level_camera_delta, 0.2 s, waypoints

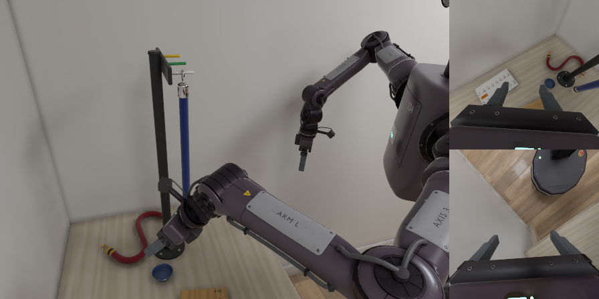R 351 641 1091, 0 100 0, -31 0 -95, 110. L -136 537 524, -61 77 18, 35 7 93, 65. Base. Camera 902, 2 48 88, 100 -3 0

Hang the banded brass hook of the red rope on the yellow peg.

R500500500500500500500 L478539478499491482500 B500500500
